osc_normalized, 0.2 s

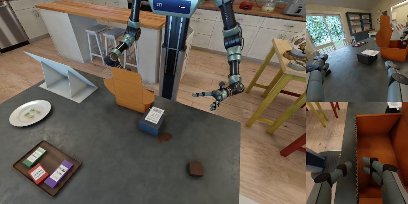R 390 -148 833, 1 64 -77, 100 -1 0, 21, tips 0 -20 145, 12 19 147, -12 18 146. L 453 329 928, 71 -70 -7, -69 -68 -24, 126, tips 0 75 145, 12 -74 147, -12 -74 147. Base. Camera 1101 267 1469, -68 -25 -69, -37 93 3

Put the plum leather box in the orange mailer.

[0.000, 0.000, 0.000, 0.000, 0.000, 0.000, 0.60, 0.000, 0.000, 0.000, 0.000, 0.000, 0.000, 0.000, 0.000, 0.000, 0.000, 0.000, 0.000, 0.000, 0.000, 0.000, -1.00, 0.000, 0.000, 0.000, 0.000, 0.000, 0.000, 0.000, 0.000, 0.000, 0.000, 0.000, 0.000]
